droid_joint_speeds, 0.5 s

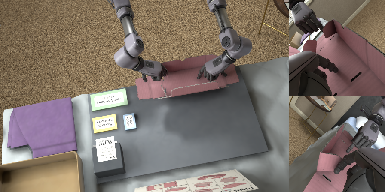R joints 2 -1 91 39 -84 -88, 417 -154 753, 13 4 -99, 8 100 5, 49, tips 15 3 124, 24 90 125, 5 43 74, -11 40 66, -27 37 60. L joints 16 -7 68 33 -81 -100, 472 98 727, 14 -5 -99, 9 100 -4, 76, tips 15 16 120, 26 -105 124, 5 -44 74, -11 -40 67, -27 -38 60. Torso joints 595. Base. Camera 1310 -291 2216, -49 4 -87, 24 97 -9

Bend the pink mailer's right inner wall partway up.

[-0.08, 0.15, 0.11, 0.15, 0.06, -0.03, 0.49, 0.000, 0.000, 0.000, 0.000, 0.000, 0.000, 0.000, 0.000, 0.000, 0.000, 0.000, 0.000, 0.000, 0.000, 0.000, 0.00, 0.00, 0.00, 0.00, 0.00, 0.00, 0.38, 0.000, 0.000, 0.000, 0.000, 0.000, 0.000, 0.000, 0.000, 0.000, 0.000, 0.000, 0.000, 0.000, 0.000, 0.000, 0.000, 0.000, 0.000, 0.000]
